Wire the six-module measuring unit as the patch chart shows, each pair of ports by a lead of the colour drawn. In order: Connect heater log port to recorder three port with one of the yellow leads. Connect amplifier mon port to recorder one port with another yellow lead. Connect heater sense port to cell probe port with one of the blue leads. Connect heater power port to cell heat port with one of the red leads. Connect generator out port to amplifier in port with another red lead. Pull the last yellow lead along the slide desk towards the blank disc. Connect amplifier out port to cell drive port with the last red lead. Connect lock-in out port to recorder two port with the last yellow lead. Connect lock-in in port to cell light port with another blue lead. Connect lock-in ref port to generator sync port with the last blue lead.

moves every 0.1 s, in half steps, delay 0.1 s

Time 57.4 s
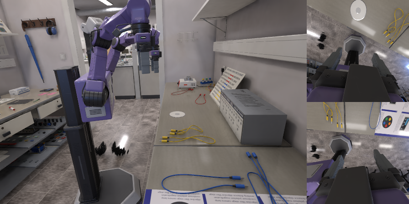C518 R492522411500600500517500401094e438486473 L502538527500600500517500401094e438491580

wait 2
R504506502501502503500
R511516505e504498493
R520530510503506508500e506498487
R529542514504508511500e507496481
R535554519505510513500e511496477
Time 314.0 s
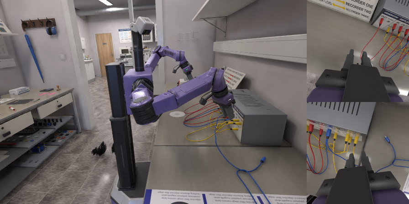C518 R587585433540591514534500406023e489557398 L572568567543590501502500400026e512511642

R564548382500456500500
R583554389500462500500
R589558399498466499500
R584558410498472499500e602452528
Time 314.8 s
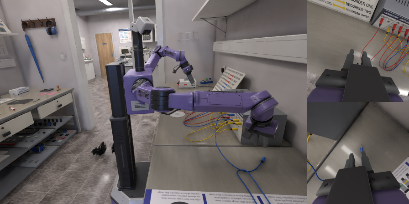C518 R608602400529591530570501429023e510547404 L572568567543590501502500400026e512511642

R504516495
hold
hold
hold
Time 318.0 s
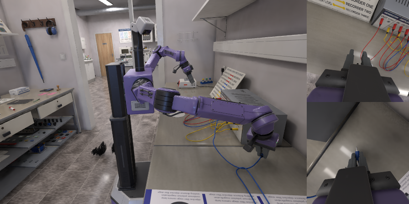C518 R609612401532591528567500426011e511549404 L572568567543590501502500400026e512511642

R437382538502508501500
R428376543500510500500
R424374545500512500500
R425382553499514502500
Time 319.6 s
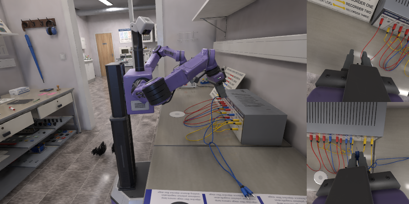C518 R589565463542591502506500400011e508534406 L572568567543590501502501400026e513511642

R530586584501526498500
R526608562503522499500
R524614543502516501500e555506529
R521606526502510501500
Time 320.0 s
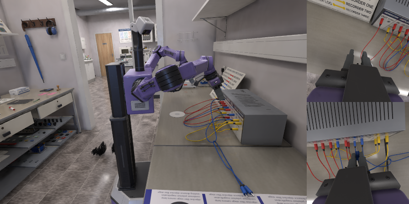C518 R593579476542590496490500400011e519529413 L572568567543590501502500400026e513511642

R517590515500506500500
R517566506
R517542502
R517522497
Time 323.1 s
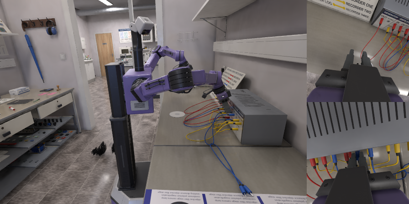C518 R605596478540592495486500401011e529533419 L571568567543590501502500400026e513511642

hold
hold
hold
hold
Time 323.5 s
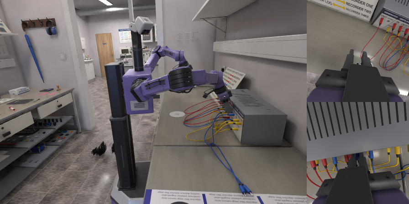C518 R606596478539592495486500401011e529533419 L571567567543590501502500400026e513511642

R515500496
R509500495
R504500497
R498498499
hold
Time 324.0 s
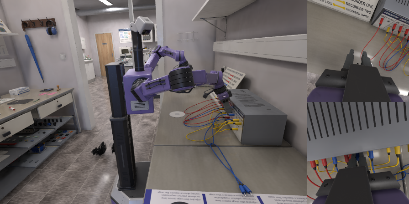C518 R606596477540592495486500401011e529533419 L572568567543590501502500400026e513511642

hold
hold
R500498500
R503498499501500498512
hold
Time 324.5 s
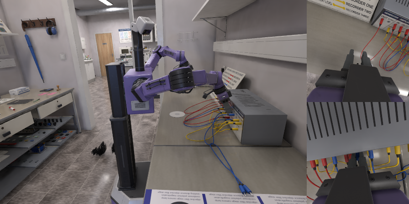C518 R606596477541591494486500401011e529533419 L572568567543590501502500400026e513511642

hold
hold
R497500501
R496494500
R493486501
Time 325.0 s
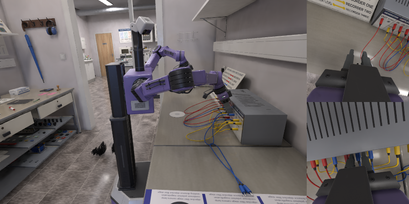C518 R606596477541591495486501401023e528533418 L572568567543590501502500400026e513511642

R487472496
R478460489500504500500
R470454465500512500500
R464456438500520500500e452502466
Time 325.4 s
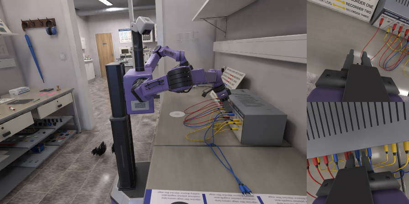C518 R604592477541591495485501401023e526531417 L572568567543590501502500400026e513511642

R462468401499530502500e439520452
R462482372499538502500
R463494353499546502500
R463500344500550500500
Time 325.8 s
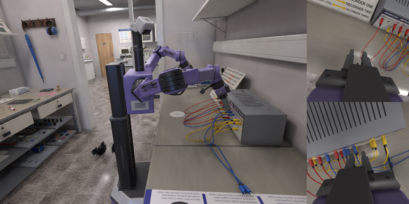C518 R598586463540591489471501404023e517533410 L572568567543590501502500400026e513511642

R461502338500550500500
R460502336497550501500
R460502336497550501500
R462502337497552501500
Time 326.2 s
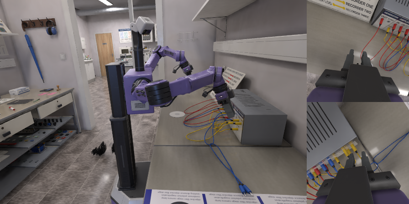C518 R591586433535591477443501418023e500545401 L572568567543590501502500400026e513511642

R461504338499552502500
R461508338499550502500
R460518340497550501500
R459528342497550501500
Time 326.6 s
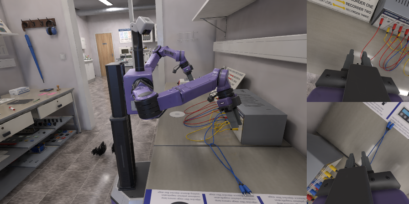C518 R586586410528591469424501435023e494553399 L572568567543590501502500400026e513511642

R460542345497548501500
R462552350497546501500
R464560360498544499500
R468564375498540499500
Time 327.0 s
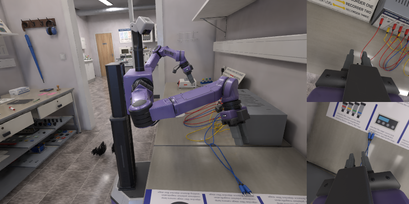C518 R580592385518591463409500458023e488560398 L572568567543590501502500400026e513511642

R473562400498532499500
R481554426497524501500
R488540456
R494528477
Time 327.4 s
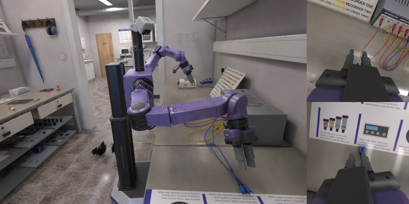C518 R575603365510591460402501478023e487562398 L572568567543590501502500400026e513511642

R497516492
hold
hold
hold
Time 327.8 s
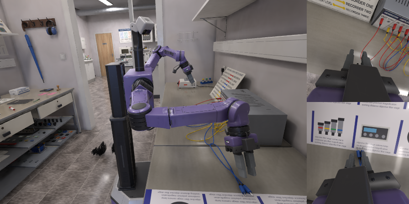C518 R574606364509591459402500479023e487562398 L572568567543590501502500400026e513511642

R503504495
R504512487500502500497
R507526472
R510536462
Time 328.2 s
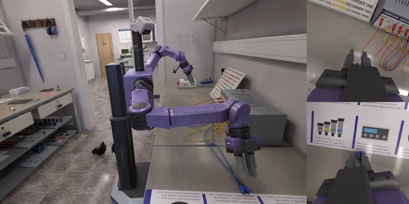C518 R575607362509591459402500480020e487562398 L572568567543590501502500400026e513511642

R509544460500502500500
R509544464
R505542476
R502536487
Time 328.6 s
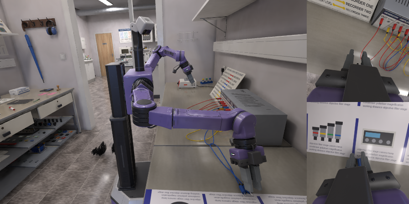C518 R576614356508591459402500481020e490559398 L572568567543590501502500400026e513511642

R500528496
R500520500
hold
R500506500
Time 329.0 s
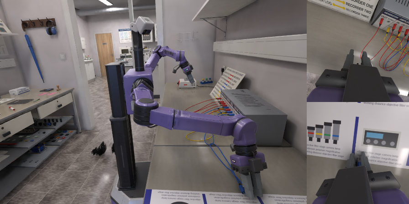C518 R577619355508591459402500481020e492558399 L572568567543590501502500400026e513511642

hold
R500500500500500500490
R500500500500500500490
R498500499500500500491
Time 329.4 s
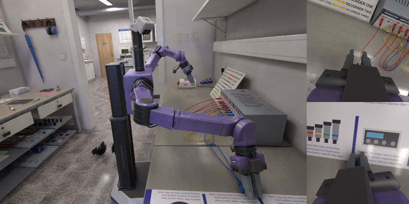C518 R577619355508591459402500481010e492558399 L572568567543590501502500400026e513511642

R498500499500500500495
hold
hold
hold
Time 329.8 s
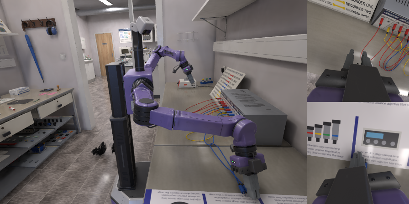C518 R576619355508591459402500481003e491558399 L572568567543590501502500400026e513511642

hold
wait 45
R506500501
R513498502
R524498501
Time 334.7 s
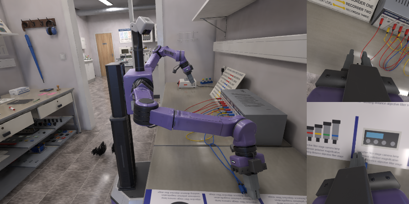C518 R577619355508591459402500481003e492557399 L572568567543590501502500400026e513511642

R530498502
R529500501
R520500501500500500523
R511500501
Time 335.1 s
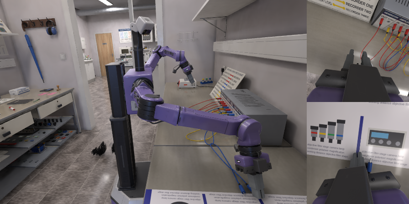C518 R581619355508591458402500481003e497553399 L572568567543590501502500400026e513511642

hold
hold
hold
R498500508
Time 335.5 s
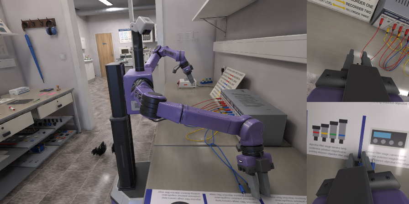C518 R582619355508591459402500481026e499552400 L572568567543590501502500400026e513511642

R496500518
R494500530
R493500541
R493500541
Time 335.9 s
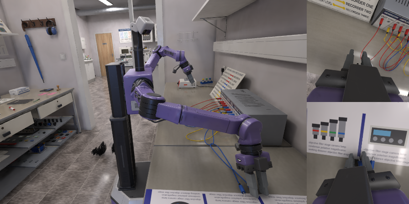C518 R581619358508591458402500481026e496553399 L572568567543590501502500400026e513511642

R493500532
R497498519
R498500508
hold
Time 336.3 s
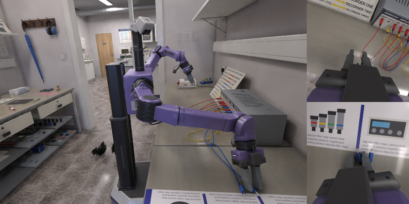C518 R581619363508591458402500481026e494555399 L572568567543590501502500400026e513511642

R499500502
hold
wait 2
R500500500500500500474
hold
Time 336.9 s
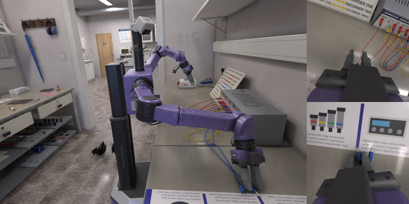C518 R581619364508591459402500481026e494555399 L572568567543590501502500400026e513511642

hold
hold
R500498500
R500492500
R500484500
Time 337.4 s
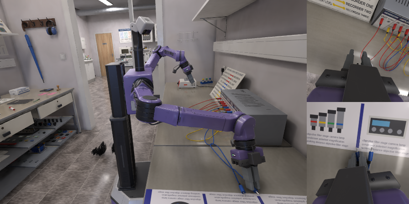C518 R581619364508591459402500481011e494555399 L572568567543590501502500400026e513511642

R499466502
R499448506500498500500
R502420514500494500500
R504398524500492500500
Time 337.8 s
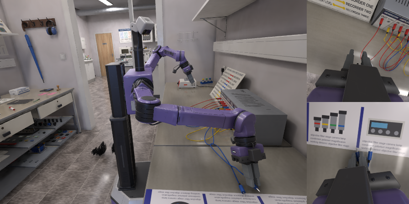C518 R581613364508591459402500480011e493556399 L572568567543590501502500400026e513511642

R506378534500488500500
R506368543500484500500
R507368555500480500500
R509378569499474502500
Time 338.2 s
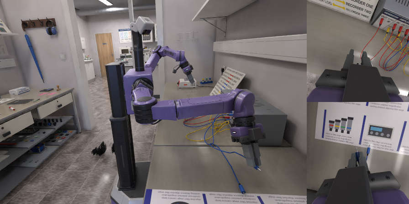C518 R581593370512591460404501473011e492555399 L572568567543590501502500400026e513511642

R511402588499468502500
R514428607499460502500
R517458629500452500500
R520480646502446501500
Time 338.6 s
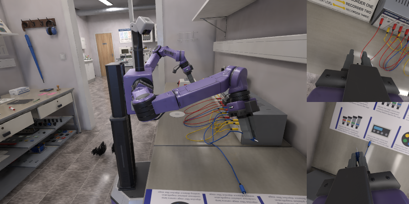C518 R583578384519590462411500455011e493552399 L572568567543590501502500400026e513511642

R519494656502442501500
R519500661502440501500
R518502663502440501500
R517502664502440501500
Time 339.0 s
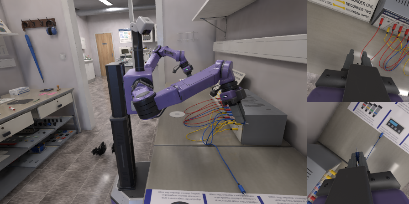C518 R586576406529590469427500432011e494551399 L572568567543590501502501400026e513511642

R517504664502440501500e535462510
R518510663502440501500e539456515
R517524655502442501500e545460518
R517538647502446501500e548460521
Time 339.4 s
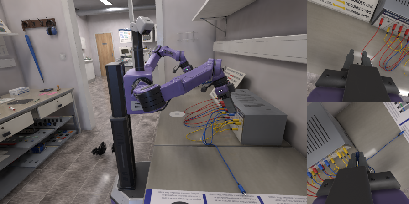C518 R589576436538591481457500410011e501542401 L572568567543590501502501400026e513511642

R515558623503454499500e544474519
R516572599503464499500e539488515
R517578566503474499500
R517572542
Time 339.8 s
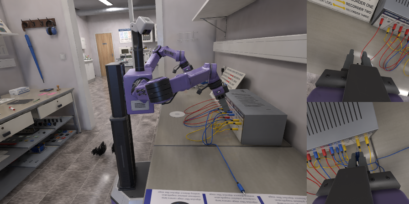C518 R592584455541591491479500402011e506539404 L572568567543590501502500400026e513511642

R519556520500492500500
R519540507500496500500
R518522500
R516512499
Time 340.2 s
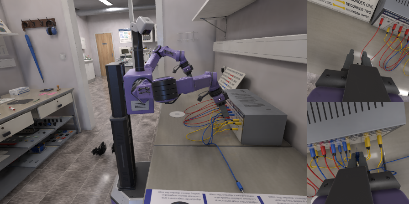C518 R595594460542591494486500401011e511539406 L572568567543590501502500400026e513511642

R514504498
R512502499
hold
R504500500
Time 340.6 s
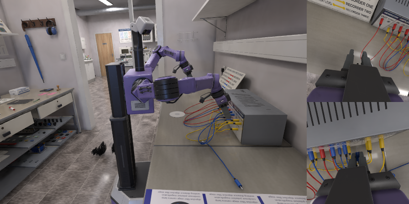C518 R598595459542591494486500401011e513538406 L572568567543590501502500400026e513511642

hold
hold
hold
hold
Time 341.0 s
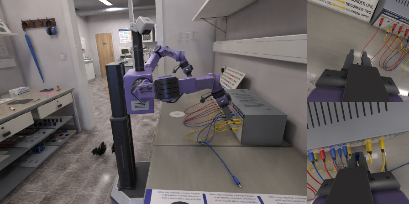C518 R598595459542591494486500401011e513538407 L572568567543590501502500400026e513511642

R504500500
R512500499
R514502498
R516500499
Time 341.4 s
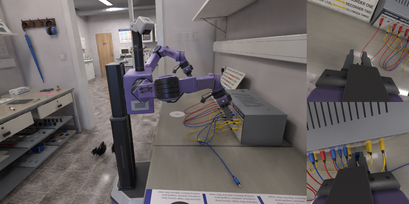C518 R599595459542591494486500401011e513538407 L572568567543590501502500400026e513511642

R514500498
R512500497
R512500497
R512500499
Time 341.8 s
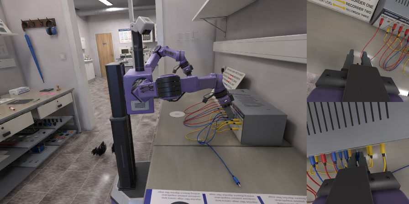C518 R601596459542591494486500401011e515537408 L572568567543590501502500400026e513511642

R510500498
hold
hold
hold
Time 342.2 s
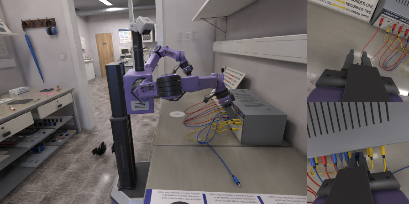C518 R602596459542591494486500401011e516537408 L572568567543590501502500400026e513511642

R510500498
R515500496
R521500497
R524500496
R527500495
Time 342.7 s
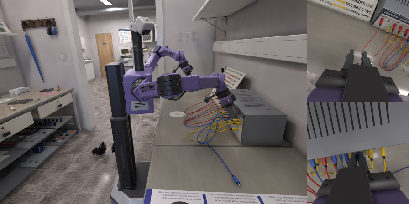C518 R604595459541591494486500401011e517536409 L572568567543590501502500400026e513511642

R524500496
hold
hold
hold
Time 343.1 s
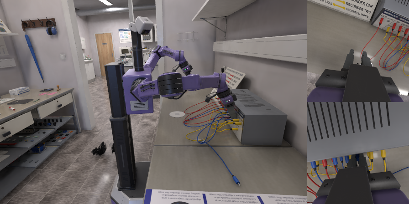C518 R604595459540591495486500401011e518536410 L571567567543590501502500400026e513511642

hold
R515500496
R508500497
R503500499
R498500499
R497500501
